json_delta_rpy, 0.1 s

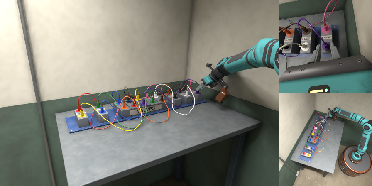R 799 -392 95, 68 8 -73, 12 -99 -1, 30. Base. Camera 8 513 452, 82 -47 -32, -50 -87 0

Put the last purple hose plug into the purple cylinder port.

{"arm": {"position": {"x": -9.1, "y": 0.9, "z": 18.6}}}
